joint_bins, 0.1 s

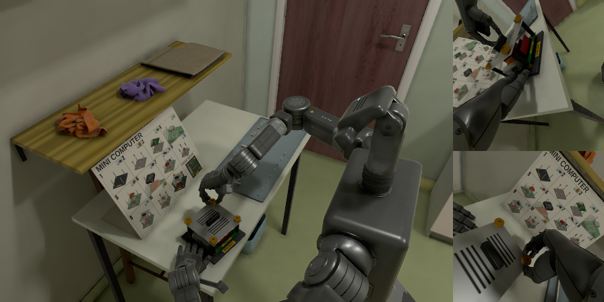R joints 89 29 -94 112 47 -77 80, 481 -34 99, 0 0 -100, 99 16 0, 18, tips 9 30 123, 24 61 125, 3 65 125, -10 43 56, -22 42 51. L joints 39 60 -54 114 71 -45 -31, 427 193 -10, 20 0 -98, -35 93 -7, 30, tips 55 -104 74, 27 -144 96, 4 -154 101, -18 -145 97, -40 -123 85. Torso joints 249. Base. Camera 43 653 990, 37 -67 -64, -87 -49 0

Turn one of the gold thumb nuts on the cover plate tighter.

128 128 128 128 128 128 128 72 130 126 128 128 131 128 129 129 128 128 127 129 128 128 130 128 128 128 128 128 128 128 41 128 128 128 127 128 127 128 128 128 128 128 128 128 128 128 128 128 128 128
